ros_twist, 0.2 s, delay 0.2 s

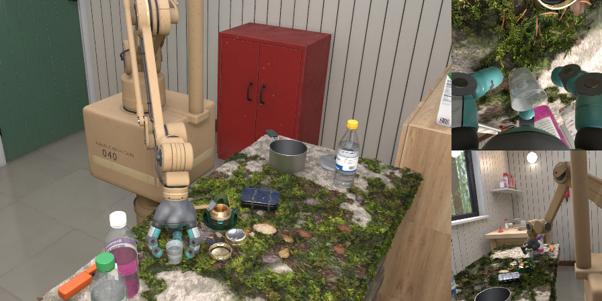R 500 499 838, 29 18 -94, 80 50 34, 65, tips 0 -42 120, 37 22 120, -38 22 119. Camera 1204 1071 1550, -76 -47 -45, -54 84 2

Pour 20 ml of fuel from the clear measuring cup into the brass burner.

twist: {linear: {x: 0.000, y: 0.000, z: 0.000}, angular: {x: 0.00, y: 0.00, z: 0.00}}
gripper: {position: 0.056}
thumb: {thumb_x: 0.000, thumb_y: 0.019, thumb_z: 0.000}
index: {index_x: -0.009, index_y: -0.008, index_z: 0.000}
middle: {middle_x: 0.009, middle_y: -0.006, middle_z: 0.000}
